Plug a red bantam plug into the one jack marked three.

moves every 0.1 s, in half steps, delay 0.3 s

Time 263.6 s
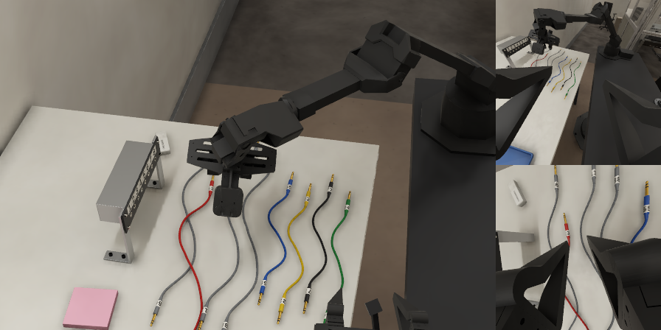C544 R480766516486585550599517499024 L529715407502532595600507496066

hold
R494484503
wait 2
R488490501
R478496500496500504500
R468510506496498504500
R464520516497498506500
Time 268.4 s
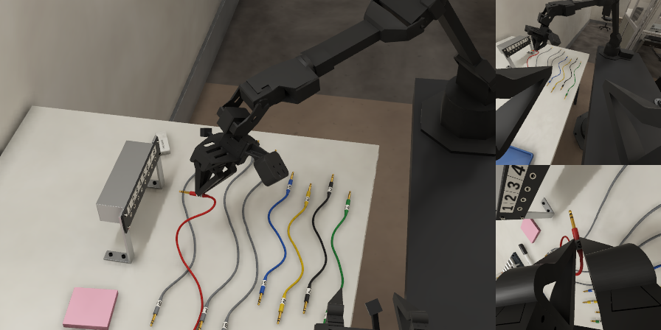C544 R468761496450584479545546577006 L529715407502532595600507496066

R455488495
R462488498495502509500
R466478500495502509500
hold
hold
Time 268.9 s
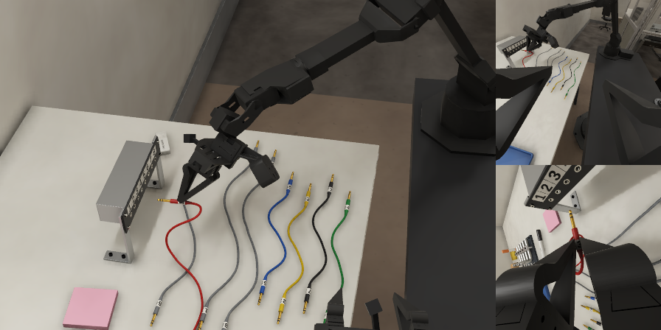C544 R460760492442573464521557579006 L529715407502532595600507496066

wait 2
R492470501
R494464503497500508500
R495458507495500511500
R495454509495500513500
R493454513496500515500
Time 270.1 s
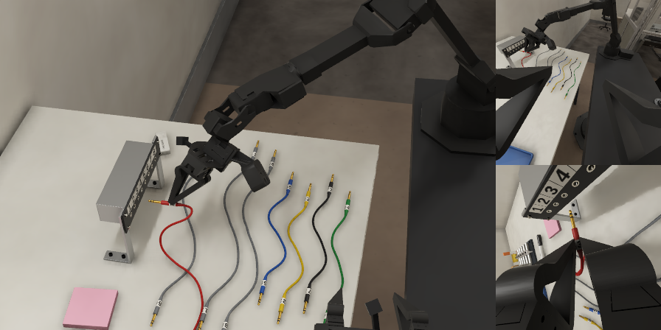C544 R456762494439570464519558579006 L529715407502532595600507496066

R482474502
R482480502
hold
R488478499
hold
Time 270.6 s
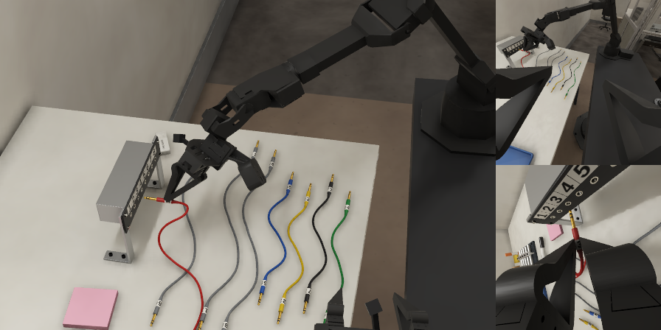C544 R455762495437569463518558579006 L529715407502532595600507496066

hold
R490476499
R488476499
R486476500
R484476502
R484476502
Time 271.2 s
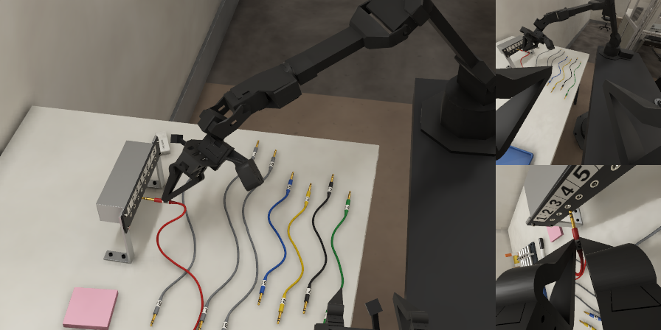C544 R454762495437569463518558579006 L529715407502532595600507496066

R484476502
R486474502
R488474501
hold
hold
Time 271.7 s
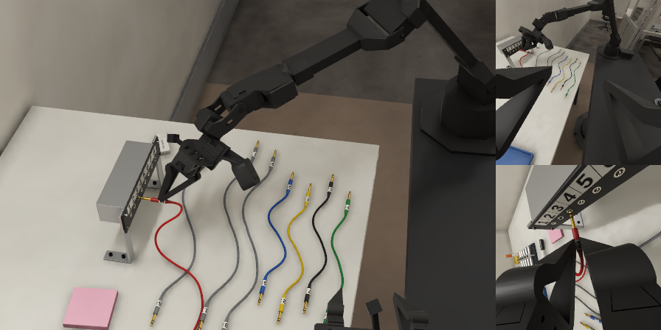C544 R452762495437569463518558579006 L529715407502532595600507496066

R480472518499504506500
R468470538499508506500
R453466562499512508500
R439466587499516508500
R428466611499520510500
R417464636499524510500
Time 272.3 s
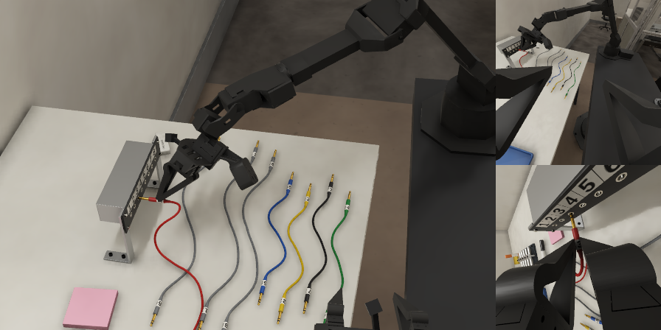C544 R451761495437569464518558580006 L529715407502532595600507496066

R413462642
R411462643
R411462645
R412462647
hold
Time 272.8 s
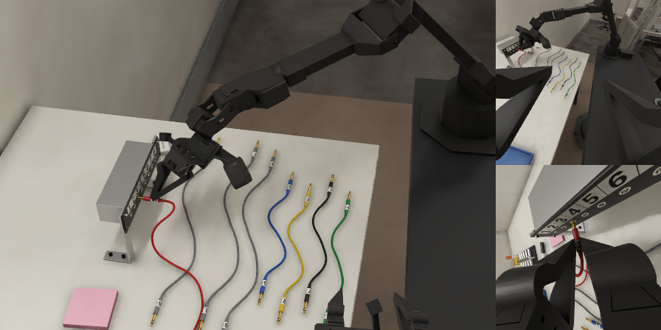C544 R448761496437569464518558580006 L529715407502532595600507496066

R423462643
R425462643499526512500
hold
hold
R445456601497518510500
R464452558497512510500
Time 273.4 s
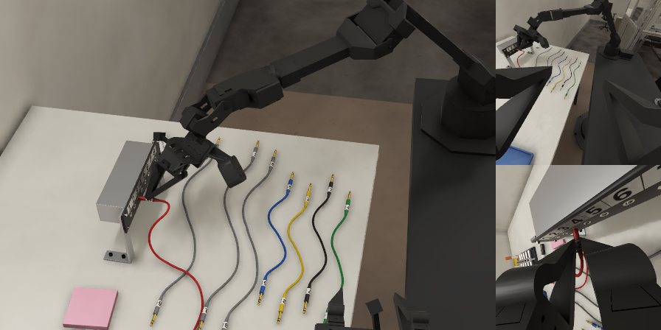C544 R446762496438569464518558580006 L529715407502532595600507496066

R486446518497504508500
R506444483497498506500
R509444475497496506500
R509444475
hold
hold
R509444473495496509522
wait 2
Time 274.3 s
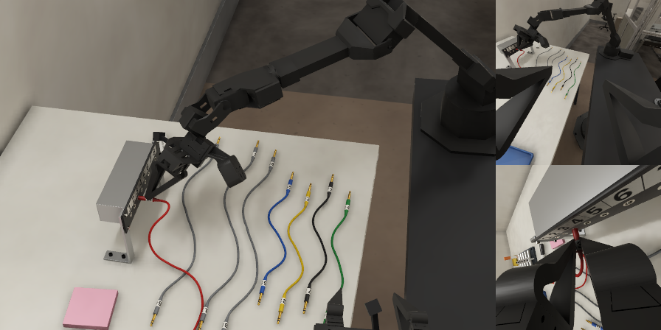C544 R446761496438570464518557580006 L529715407502532595600507496066

hold
R502442498
R501436512495502509500
R511424523
R522408534497504508500
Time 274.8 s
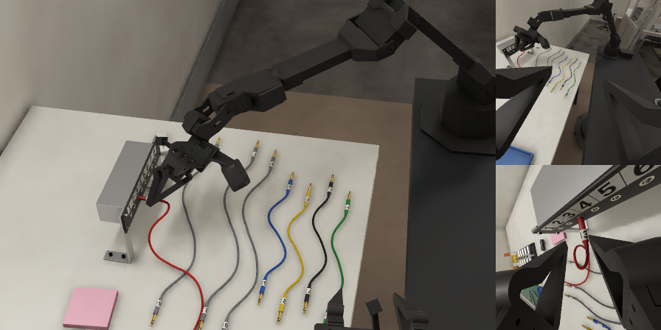C544 R448761493439570463516557581028 L529715407502532595600507496066

R536394538
R556388534495504511500
R573388524
R584388515
R583398505
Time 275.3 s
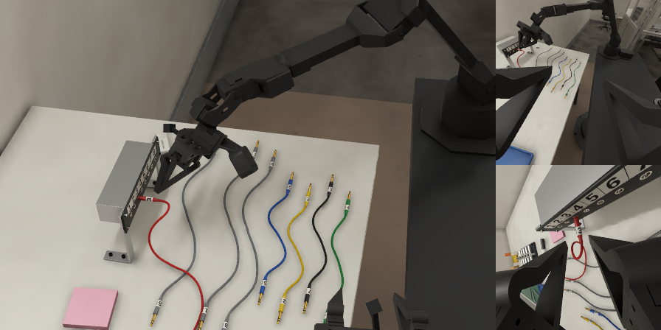C544 R453756498440571464518556581028 L529715407502532595600507496066

R570412496
R548428497
R526444499
hold
hold
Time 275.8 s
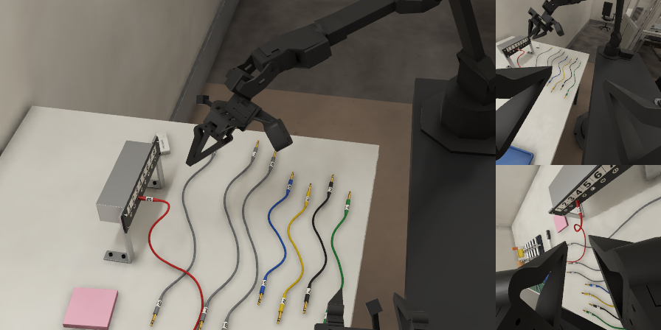C544 R467745500438570464518557580028 L529715407502532595600507496066

hold
hold
hold
hold
hold
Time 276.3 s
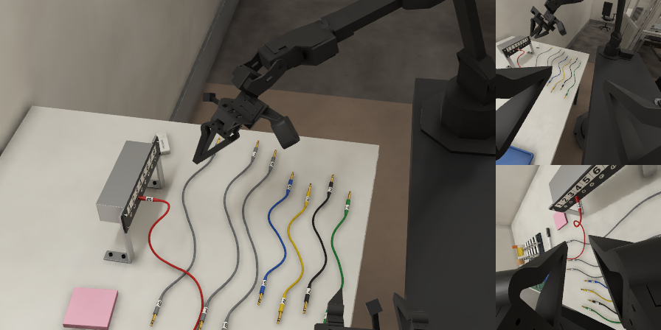C544 R469744500439570464518557581028 L529715407502532595600507496066

hold
hold
hold
hold
hold
